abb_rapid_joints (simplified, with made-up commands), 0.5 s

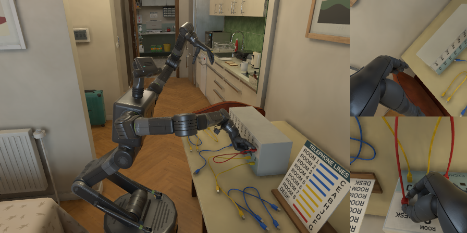R joints 116 21 -111 88 59 -74 -77, 676 -152 927, 90 -41 -13, -8 15 -99, 0, tips 15 39 123, 16 58 126, 7 45 63, -10 43 56, -22 42 51. L joints 155 52 -83 87 101 -112 38, 397 298 1266, 0 0 -100, -100 0 0, 96, tips 15 12 123, 21 -106 124, 4 -106 125, -13 -107 122, -28 -104 102. Torso joints 178. Base. Camera 463 -1211 1557, -15 90 -40, 99 15 -2
T_ROB_R: MoveAbsJ [115.6,21.3,-111.2,87.9,58.5,-74.2,-77.5], v10, fine, tool0;
T_ROB_R: g_MoveTo 0.0;
T_ROB_R: Set_thumb [14.8,38.5,123.4];
T_ROB_R: Set_index [16.3,58.1,125.8];
T_ROB_R: Set_middle [6.7,45.4,62.6];
T_ROB_R: Set_ring [-10.4,43.2,55.6];
T_ROB_R: Set_little [-22.0,41.8,50.9];
T_ROB_L: MoveAbsJ [155.1,52.1,-82.7,87.3,101.0,-112.1,38.1], v10, fine, tool0;
T_ROB_L: g_MoveTo 96.0;
T_ROB_L: Set_thumb [15.0,12.0,123.1];
T_ROB_L: Set_index [21.1,-105.7,124.2];
T_ROB_L: Set_middle [4.0,-106.2,125.3];
T_ROB_L: Set_ring [-12.5,-106.9,121.5];
T_ROB_L: Set_little [-28.1,-104.4,102.2];
Set_torso [178.4];
Set_base [0.0,0.0,0.0];

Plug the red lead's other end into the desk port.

T_ROB_R: MoveAbsJ [115.9,22.4,-111.1,89.9,57.9,-74.4,-76.8], v20, fine, tool0;
T_ROB_R: g_MoveTo 0.2;
T_ROB_R: Set_thumb [15.2,37.7,123.6];
T_ROB_R: Set_index [16.4,59.5,125.8];
T_ROB_R: Set_middle [6.7,44.6,63.1];
T_ROB_R: Set_ring [-10.6,43.5,55.3];
T_ROB_R: Set_little [-21.4,41.0,51.2];
T_ROB_L: MoveAbsJ [155.2,52.2,-82.6,87.4,101.1,-112.2,38.2], v10, fine, tool0;
Set_base [0.5,0.1,0.1];
